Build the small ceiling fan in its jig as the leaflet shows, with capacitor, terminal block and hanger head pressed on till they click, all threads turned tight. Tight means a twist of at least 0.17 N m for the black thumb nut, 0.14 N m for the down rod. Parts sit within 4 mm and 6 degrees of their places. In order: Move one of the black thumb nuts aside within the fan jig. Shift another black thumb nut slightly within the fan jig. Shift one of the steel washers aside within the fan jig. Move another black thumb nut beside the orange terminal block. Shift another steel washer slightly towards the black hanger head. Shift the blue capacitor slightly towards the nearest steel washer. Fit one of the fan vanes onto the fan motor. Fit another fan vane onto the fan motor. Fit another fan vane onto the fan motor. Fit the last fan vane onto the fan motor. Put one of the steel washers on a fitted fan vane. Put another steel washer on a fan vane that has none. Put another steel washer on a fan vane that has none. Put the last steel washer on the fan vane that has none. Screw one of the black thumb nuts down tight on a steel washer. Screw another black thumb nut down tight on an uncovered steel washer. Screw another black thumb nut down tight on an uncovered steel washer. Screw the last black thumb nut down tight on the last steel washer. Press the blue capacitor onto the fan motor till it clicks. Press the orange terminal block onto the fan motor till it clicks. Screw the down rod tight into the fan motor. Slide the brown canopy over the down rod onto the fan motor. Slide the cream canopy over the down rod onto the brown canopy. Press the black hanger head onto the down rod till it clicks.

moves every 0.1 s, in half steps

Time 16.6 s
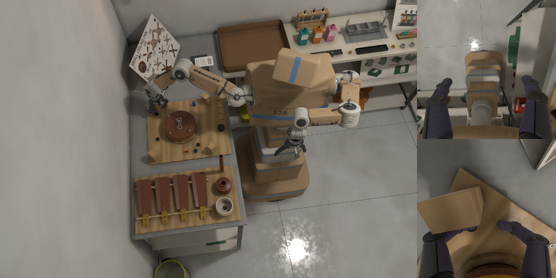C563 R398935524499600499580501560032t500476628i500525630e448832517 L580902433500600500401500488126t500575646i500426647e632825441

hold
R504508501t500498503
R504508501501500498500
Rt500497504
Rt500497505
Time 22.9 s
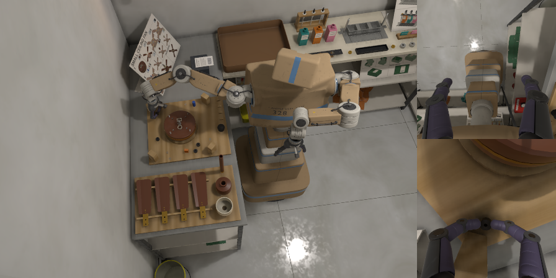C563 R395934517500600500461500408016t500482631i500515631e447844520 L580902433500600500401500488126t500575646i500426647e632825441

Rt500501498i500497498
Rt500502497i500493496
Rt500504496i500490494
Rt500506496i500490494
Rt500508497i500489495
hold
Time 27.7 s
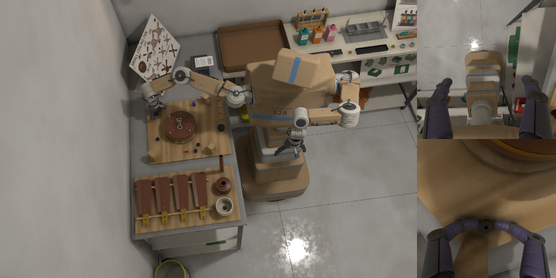C563 R394937518500600500461500408023t500480630i500519630e446846519 L580902433500600500401500488126t500575646i500426647e632825441

Rt500502500i500495500
R502498501498500499500t500503500i500495500
Rt500499500i500499500
R503498500500500500500t500501499i500497498
Rt500503498i500494497
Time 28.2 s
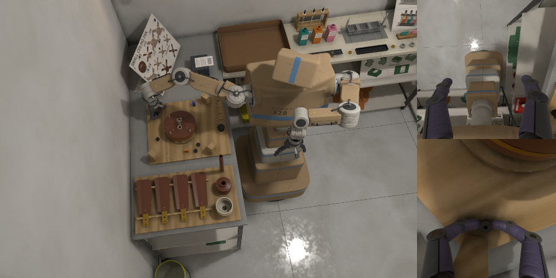C563 R394938518500600500461500408019t500480630i500516630e446847519 L580902433500600500401500488126t500575646i500426647e632825441

Rt500505497i500493496
R503498503
Rt500506498i500493497
hold
R504488501
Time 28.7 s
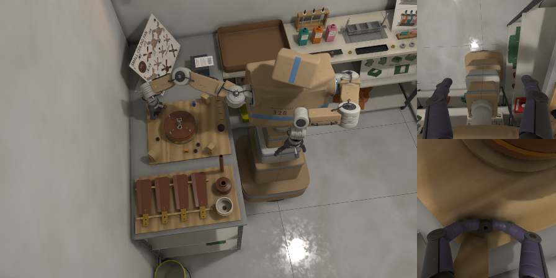C563 R394938518500600500461500408017t500482629i500515630e446847519 L580902433500600500401500488126t500575646i500426647e632825441

R503474500i500492497
R505470504500494500500
R510480506500482500500
R521488513500456500500
R531492522500418500500
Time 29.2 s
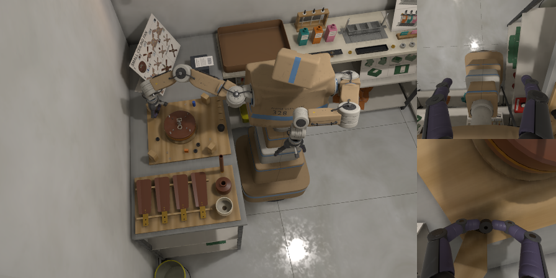C563 R396933519500600500476500403017t500482629i500515630e448842521 L580902433500600500401500488126t500575646i500426647e632825441

R540494527500394500500
R544494528498384499500
R544498528498386499500
R543500530500384500500
R536502523499406502500
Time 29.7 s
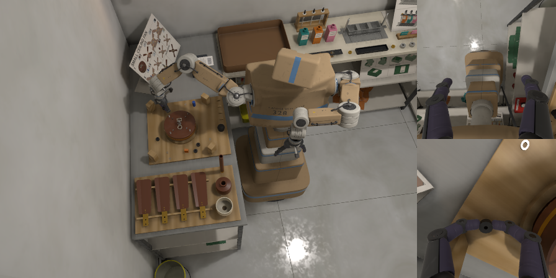C563 R407933526500600500572500430017t500482629i500515630e455831528 L580902433500600500401500488126t500575646i500426647e632825441

R522502514497444500500
R509508508498474499500
R505520504
R502522501
R502510501
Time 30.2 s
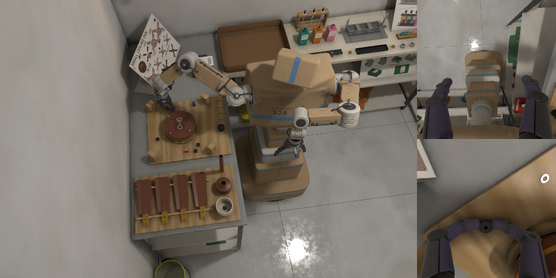C563 R410937528501600500588499452017t500482629i500515630e455832529 L579902433500600500401500488126t500575646i500426647e632825441

hold
hold
R502498501t500502499i500496498
R502500501t500499500i500499500
R502498501t500498500i500502500
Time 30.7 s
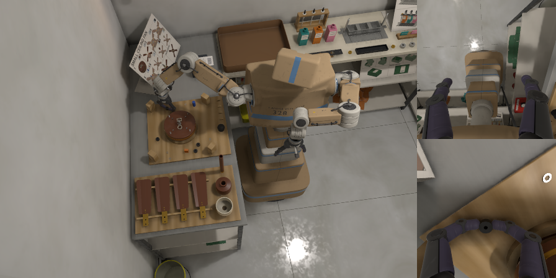C563 R410938528501600500588499452018t500481630i500515630e455832529 L580902433500600500401500488126t500575646i500426647e632825441

R502492501t500496500i500504500
R502474501t500492500i500510500
R502452501
R503424503t500498500
R501408498i500502500
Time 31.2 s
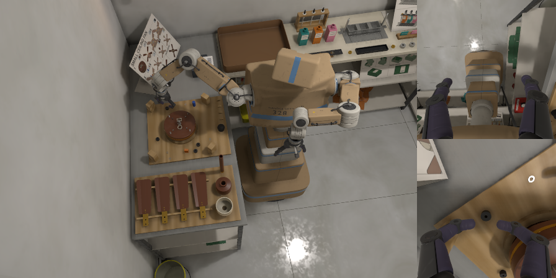C563 R409925528500600500588500452035t500474630i500525631e458825528 L580902433500600500401500488126t500575646i500426647e632825441

R497418479
R491440452500498500500
R483460416500496500500
R476472381498494499500
R473486367498492499500
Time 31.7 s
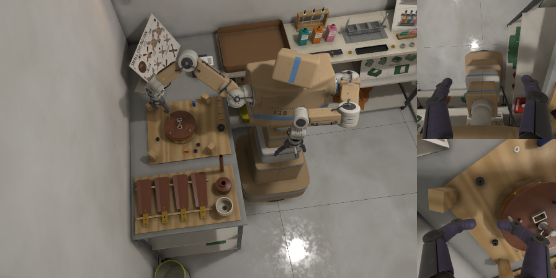C563 R405913506500600500589500455034t500475630i500525631e457816518 L580902433500600500401500488126t500575646i500426647e631825441

R473498367500492500500
R473512367499494502500
R475522377499494502500
R483530410
R494536452497498500500
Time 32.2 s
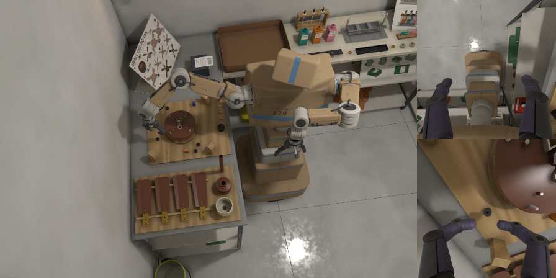C563 R398919476501600501592500460034t500475630i500525631e447823498 L579902433500600500401500488126t500575646i500426647e632825441

R499544483
R500546497
R502530501
hold
hold
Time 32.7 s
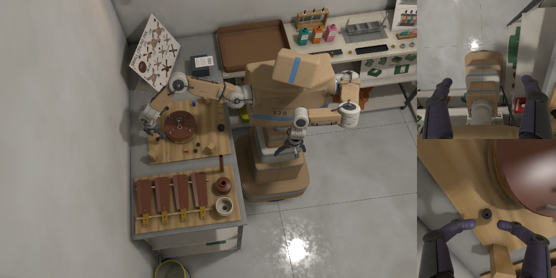C563 R398927475500600500592499460034t500475630i500525631e444829496 L580902433500600500401500488126t500575646i500426647e632825441

hold
hold
hold
R502496504
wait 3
R503508503
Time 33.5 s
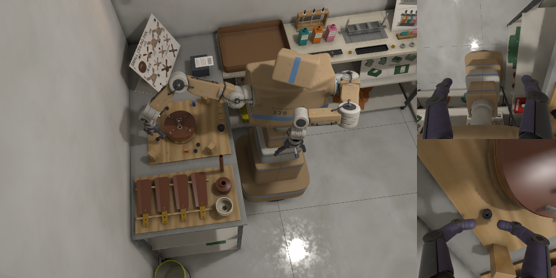C563 R398927475500600500592500460034t500475630i500525631e444829497 L580902433500600500401500488126t500575646i500426647e632825441

R504518501
R504524501
R503526503
R503526503
R502524501
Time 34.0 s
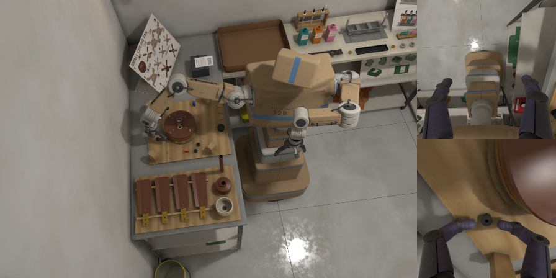C563 R398934475501600500592499460034t500475630i500525631e443833496 L580902433500600500401500488126t500575646i500426647e632825441

R502516501
R503510503
hold
hold
hold
hold
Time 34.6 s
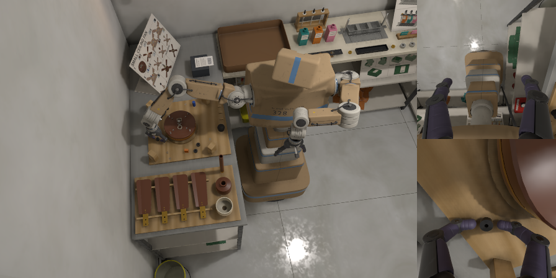C563 R398937475500600500592499460034t500475630i500525631e442835496 L580902433500600500401500488126t500575646i500426647e632825441

R502498501t500505500i500495500
R502498501502500501500
Ri500495500
Rt500502500i500495500
Ri500495500
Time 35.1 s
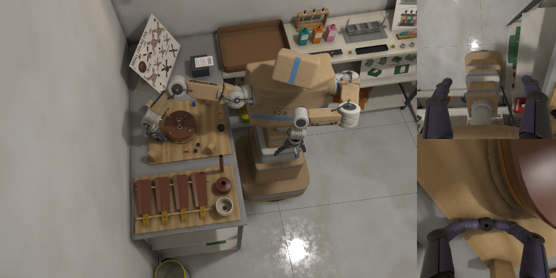C563 R398937475500600500592500460022t500480630i500519631e442835495 L580902433500600500401500488126t500575646i500426647e632825441

Rt500502500i500495500
Rt500503500i500495500
Rt500499500i500499499
Rt500501499i500496498
Rt500503498i500494496
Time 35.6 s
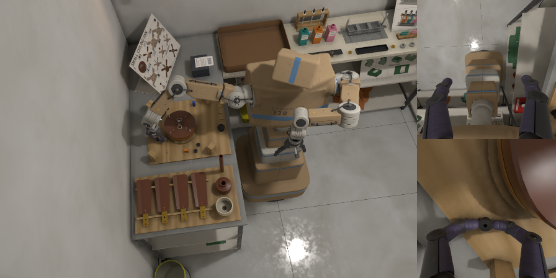C563 R398937475500600500592500460019t500480630i500515630e442835495 L580902433500600500401500488126t500575646i500426647e632825441

Rt500505497i500493496
Rt500504498
Rt500505498i500493497
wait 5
R502496501
hold
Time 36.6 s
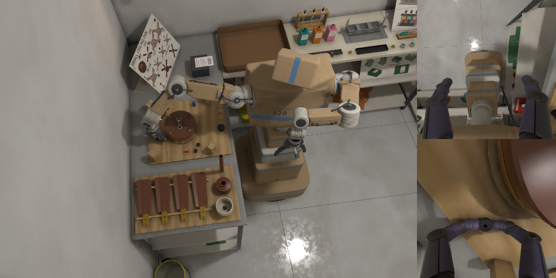C563 R398937475500600500592500460017t500481629i500515630e442835495 L580902433500600500401500488126t500575646i500426647e632825441

hold
R503480503
R502466504
R500466516500502500500
R497476524
R499508520498502499500
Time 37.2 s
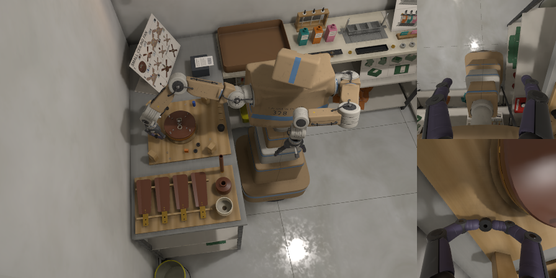C563 R397931477500600500591500459017t500481629i500515630e443831497 L580902433500600500401500488126t500575646i500426647e632825441

R501534508
R502528501
R503508500
hold
R503496503
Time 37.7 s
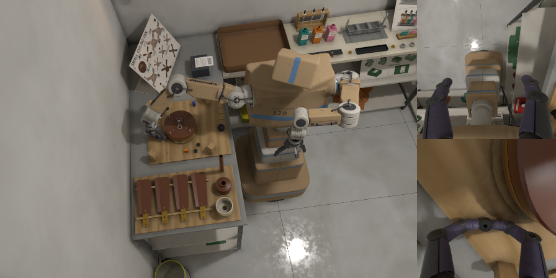C563 R397937478500600500591500459017t500481629i500515630e442834497 L580902433500600500401500488126t500575646i500426647e632825441

Ri500495498
Rt500501500i500498500
R503500503t500499500i500501500
R503498503t500497500i500503500
R502494501t500495500i500505499
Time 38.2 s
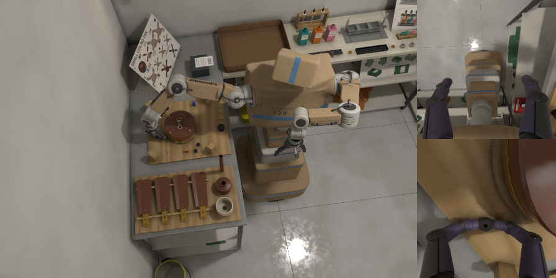C563 R397937478500600500591500459020t500480629i500517630e442834497 L580902433500600500401500488126t500575646i500426647e632825441

R502484501t500492500i500509500
R503474503t500496500i500507500
R503462503
R502456501
R507468495500498500500t500501501
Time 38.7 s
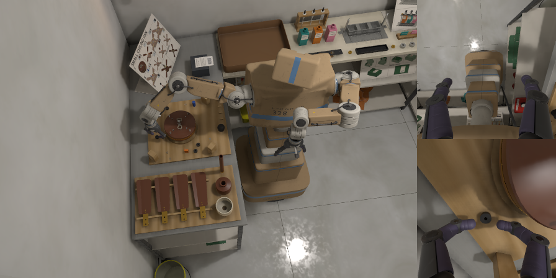C563 R397930478500600500591500459034t500474629i500525630e444830498 L580902433500600500401500488126t500575646i500426647e632825441

R516484482500494500500
R535492451500484500500
R551492423500474500500e499498480
R560492417500472500500
R553494424500474500500
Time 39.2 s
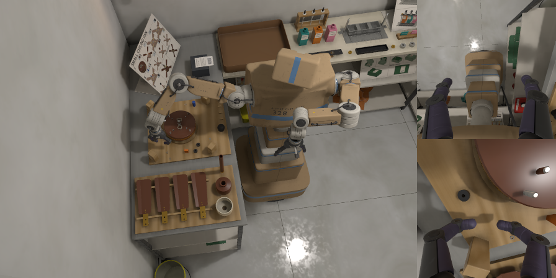C563 R407928463499600500597501474034t500475630i500525630e444828495 L580902433500600500401500488126t500575646i500426647e632825441

R542496443498480499500
R529496461498486499500
R517496480
R507498495500498500500
hold
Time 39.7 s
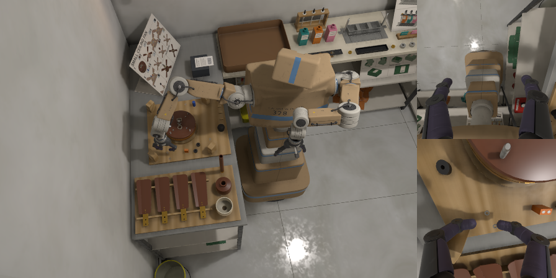C563 R413928453500600500599500485034t500475630i500525630e444828491 L580902433500600500401500488126t500575646i500426647e632825441

hold
R503508503t500505500i500496501
R503522503
R503530503i500495500
R503534503t500499499i500498499
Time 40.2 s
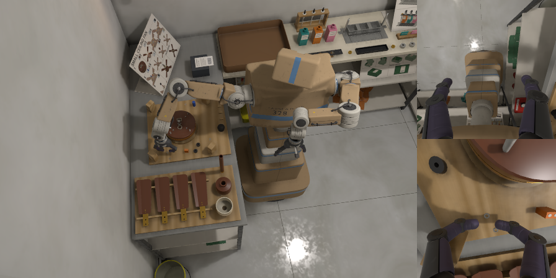C563 R413932454500600500599500485025t500479630i500521631e443831490 L580902433500600500401500488126t500575646i500426647e632825441

R503528503t500501499i500495498
R503520503t500498500i500499500
R502510501t500501499i500496499
Rt500501500i500499500
Rt500503499i500496499
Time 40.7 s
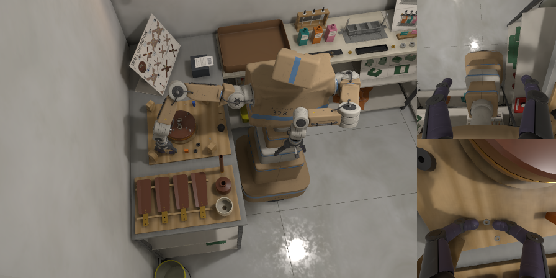C563 R413938453500600500599500485021t500479629i500517630e442834489 L580902433500600500401500488126t500575646i500426647e632825441

R503496503t500501501i500502501
hold
R503498503
R503500503
R502496501
hold
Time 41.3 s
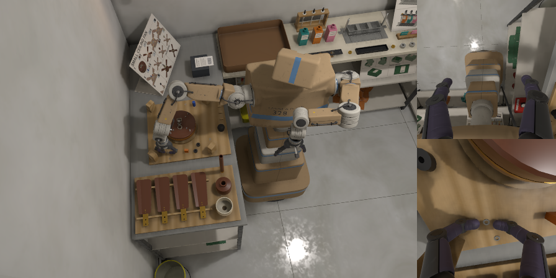C563 R413937453500600500599500485022t500480630i500519630e442834489 L580902433500600500401500488126t500575646i500426647e632825441

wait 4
Rt500503500i500497500
R502498504t500505500i500495500
hold
R503498503t500503500i500495500
R503498503t500503500i500495500
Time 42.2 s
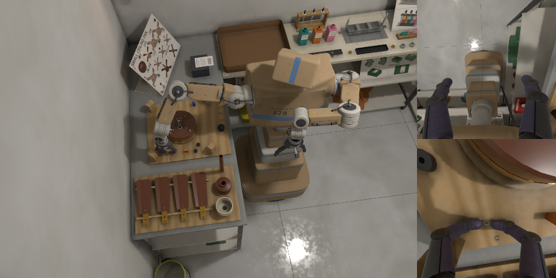C563 R413937454500600500599500485012t500485630i500514630e442834489 L580902433500600500401500488126t500575646i500426647e632825441

Ri500495500
Rt500503500i500495500
Rt500503500i500495500
Rt500504500i500495500
Rt500501499i500498498
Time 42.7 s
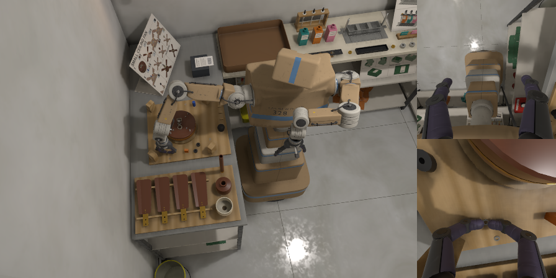C563 R413937454500600500599500485005t500488631i500510631e442834489 L580902433500600500401500488126t500575646i500426647e632825441

Rt500502497i500495496
hold
Rt500504498i500494497
Rt500504499i500494498
hold
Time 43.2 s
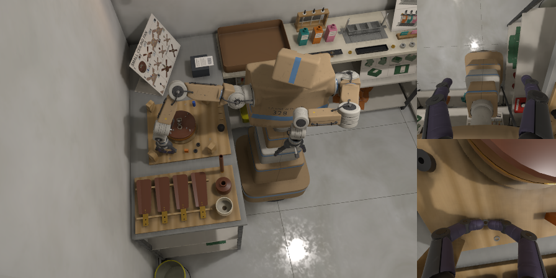C563 R413937454500600500599500485005t500488630i500510630e442834489 L580902433500600500401500488126t500575646i500426647e632825441

hold
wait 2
R503494503
R503490503
R502486501
R502482501
